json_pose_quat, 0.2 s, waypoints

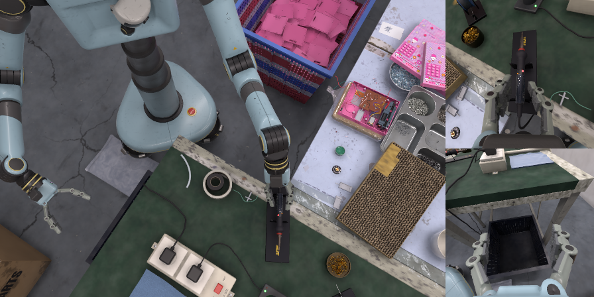R 545 -307 734, 68 54 -50, 60 -80 -3, 104. L 672 319 802, 62 0 -78, -29 -93 -23, 33. Camera 789 122 1848, -30 7 -95, 24 97 -1
{"right": {"position": [0.545, -0.307, 0.734], "rotation": [0.173, -0.822, -0.268, -0.472], "gripper": 0.104}, "left": {"position": [0.672, 0.319, 0.802], "rotation": [0.063, -0.927, 0.180, -0.324], "gripper": 0.033}}

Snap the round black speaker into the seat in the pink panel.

{"right": {"position": [0.544, -0.307, 0.733]}, "left": {"position": [0.658, 0.343, 0.832], "rotation": [0.037, -0.938, 0.089, -0.333]}}
